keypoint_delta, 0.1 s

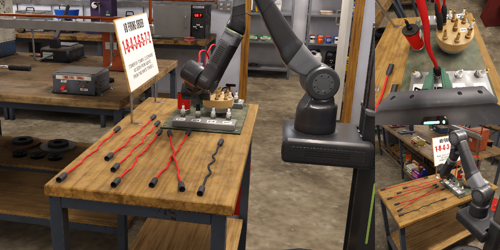R 50 483 1815, 11 70 70, 99 0 -15, 16. Base. Camera 576, 0 30 95, 100 -2 0

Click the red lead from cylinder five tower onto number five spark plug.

R500498499489499503512500499 B500500500
